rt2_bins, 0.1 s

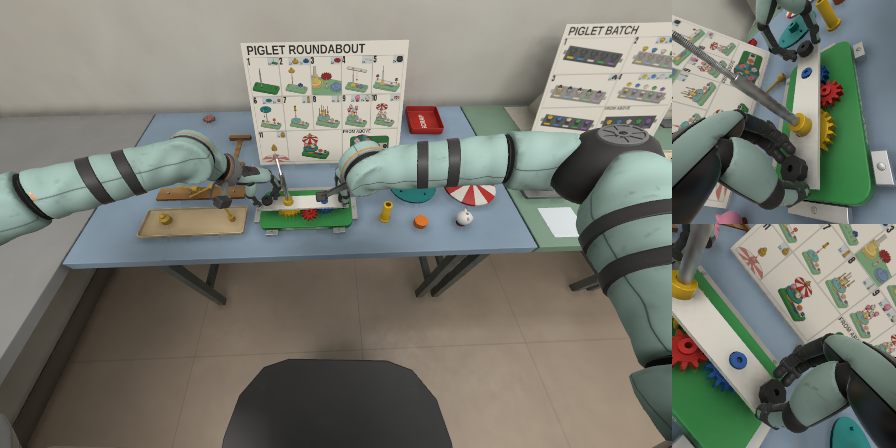R 551 -9 58, -1 1 -100, 98 19 -1, 30, tips 15 18 105, 19 61 105, 6 61 105. L 540 181 57, -1 2 -100, -66 75 2, 29, tips 12 -18 104, 20 -60 105, 5 -60 105. Base. Head 1 46. Camera 170 2 518, 54 1 -84, 2 -100 0

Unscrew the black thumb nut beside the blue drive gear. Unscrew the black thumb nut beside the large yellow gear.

0 128 128 128 127 128 122 158 128 128 128 128 128 128 128 128 128 129 128 128 128 127 122 158 128 128 128 128 128 128 129 127 128 128 128 128 128 128
